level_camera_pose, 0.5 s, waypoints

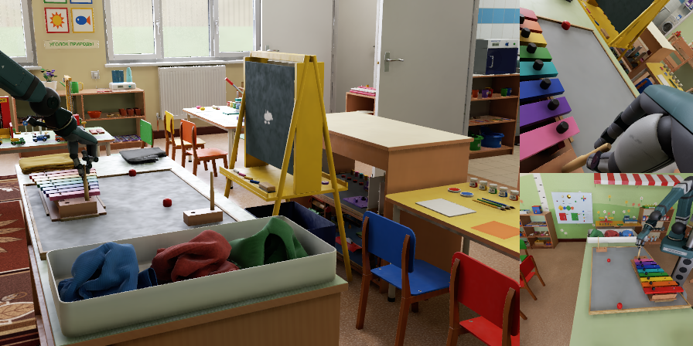R -495 390 1565, -1 100 1, 61 0 79, 0, tips 15 36 125, 16 56 126, 7 45 67. Base. Camera 534, 0 25 97, 100 0 0
R376597641499600501561500579000t500500500i500500500m500500500 B500500500

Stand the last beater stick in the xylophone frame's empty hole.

R376587641499600501561500579011t500492499i499510499m500499504
